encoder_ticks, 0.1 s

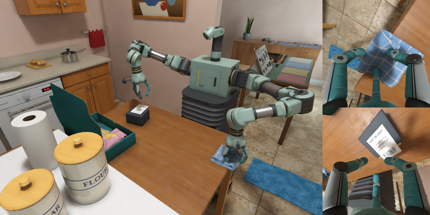R joints 132 59 -122 110 -91 97 -15, 429 -297 180, 0 18 -98, -87 -48 -9, 45, tips 0 -31 146, 26 15 147, -26 16 146. L joints 101 56 -110 111 -121 99 -7, 453 327 20, 0 9 -100, 86 -51 -5, 59, tips 0 37 147, 33 -19 147, -33 -19 147. Torso joints 255. Base. Camera 1216 465 710, -69 -53 -50, -60 80 -1
3554,2714,661,3299,1010,3153,1882,45,0,-31,146,26,15,147,-26,16,146,3199,2689,797,3309,666,3172,1966,59,0,37,147,33,-19,147,-33,-19,147,255,0,0,2048

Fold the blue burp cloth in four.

3554,2713,661,3298,1010,3154,1882,45,0,-31,146,26,15,146,-27,16,146,3197,2691,792,3310,658,3170,1967,61,0,37,146,33,-19,147,-33,-21,148,254,0,0,2048
